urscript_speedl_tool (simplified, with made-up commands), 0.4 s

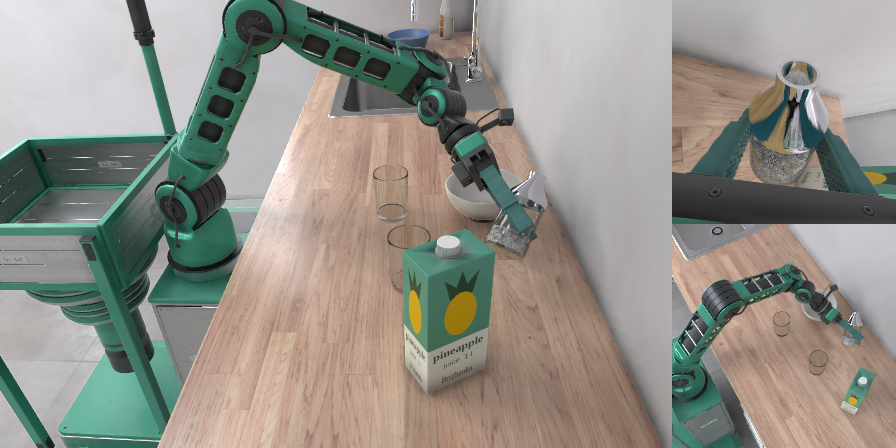R 263 495 704, 37 49 -79, -33 -73 -60, 66. Camera 601, -5 54 84, 100 9 0

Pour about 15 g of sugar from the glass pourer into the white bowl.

speedl(in_tool([0.020, -0.034, -0.057, 0.03, 0.10, -0.73]), a=5)
rq_move(144)
